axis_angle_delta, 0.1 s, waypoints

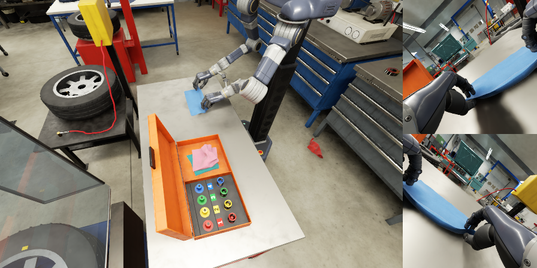R 419 -100 27, 42 4 -91, 90 8 42, 9, tips 15 36 124, 24 60 125, 6 60 125, -10 40 62, -21 40 56. L 419 102 27, 42 -1 -91, -91 2 -42, 8, tips 15 -36 124, 23 -59 126, 6 -60 125, -10 -41 62, -21 -40 57. Base. Camera 660 937 817, -15 -62 -77, -97 25 -1

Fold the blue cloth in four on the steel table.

right position: -0.2 0.0 0.2; gripper: 2.0; thumb: 0.0 -0.7 0.1; index: 0.0 0.4 0.0; middle: 0.0 0.4 0.0; ring: 0.0 0.0 0.2; little: 0.0 0.0 0.2
left position: -0.2 0.0 0.1; rotation: 0.00 -0.10 0.99 0.5; gripper: 1.9; thumb: 0.0 0.5 0.1; index: 0.0 -0.3 0.0; middle: 0.0 -0.3 0.0; ring: 0.0 0.0 0.2; little: 0.0 0.1 0.3
base: 0.0 0.0 0.0
